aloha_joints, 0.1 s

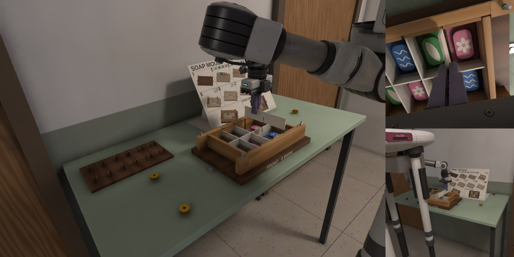R joints -66 108 89 135 76 77 -66, 576 -16 120, 0 -1 -100, -2 -100 1, 2. Torso joints 638. Base. Camera 77 634 445, 73 -53 -44, -61 -79 -7
[-1.160, 1.892, 1.557, 2.363, 1.334, 1.346, -1.157, 0.02, 0.638, 0.000, 0.000, 0.000]

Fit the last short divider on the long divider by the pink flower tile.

[-1.160, 1.888, 1.569, 2.362, 1.345, 1.342, -1.156, 0.00, 0.638, 0.000, 0.000, 0.000]
